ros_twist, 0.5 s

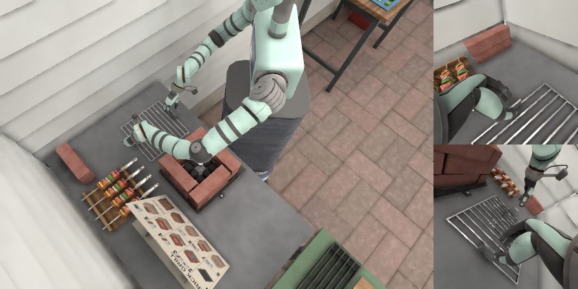R 428 60 76, 0 0 -100, 71 70 0, 23, tips 13 21 105, 20 57 105, 5 58 105. L 599 234 75, 4 -52 -85, -77 -56 31, 24, tips 13 -21 105, 20 -57 105, 5 -57 106. Base. Camera 254 811 1295, -4 -42 -91, -100 -3 6

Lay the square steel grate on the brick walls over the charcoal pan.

right_twist: {linear: {x: 0.000, y: 0.000, z: -0.023}, angular: {x: -0.01, y: -0.02, z: 0.02}}
right_gripper: {position: 0.024}
right_thumb: {thumb_x: 0.000, thumb_y: 0.000, thumb_z: 0.000}
right_index: {index_x: 0.000, index_y: 0.000, index_z: 0.000}
right_middle: {middle_x: 0.000, middle_y: 0.000, middle_z: 0.000}
left_twist: {linear: {x: 0.002, y: -0.001, z: -0.025}, angular: {x: 0.00, y: 0.00, z: 0.00}}
left_gripper: {position: 0.024}
left_thumb: {thumb_x: 0.000, thumb_y: 0.000, thumb_z: 0.000}
left_index: {index_x: 0.000, index_y: 0.000, index_z: 0.000}
left_middle: {middle_x: 0.000, middle_y: 0.000, middle_z: 0.000}
cmd_vel: {linear: {x: 0.000, y: 0.000}, angular: {z: 0.000}}
